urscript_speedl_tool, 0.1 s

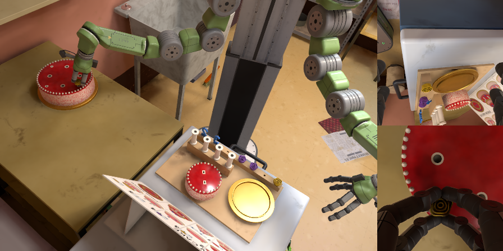R -386 877 939, -36 93 2, -9 -6 99, 0, tips 19 -5 145, 18 9 146, -18 7 145, -18 -6 145. L 568 875 443, -58 81 6, -43 -25 -87, 126, tips 19 74 146, 18 -74 146, -18 -74 146, -18 74 146. Base. Camera 990, 7 77 64, 100 -10 0

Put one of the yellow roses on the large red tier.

speedl(in_tool([-0.016, -0.004, 0.051, 0.00, 0.00, 0.00]), a=5) # right
rq_move(255) # right
set_thumb([0.000, 0.000, 0.000]) # right
set_index([0.000, -0.012, -0.011]) # right
set_middle([0.000, -0.015, -0.011]) # right
set_ring([0.000, 0.015, -0.010]) # right
speedl(in_tool([0.000, 0.000, 0.000, 0.00, 0.00, 0.00]), a=5) # left
rq_move(0) # left
set_thumb([0.000, 0.000, 0.000]) # left
set_index([0.000, 0.000, 0.000]) # left
set_middle([0.000, 0.000, 0.000]) # left
set_ring([0.000, 0.000, 0.000]) # left
set_base([0.000, 0.000, 0.00])
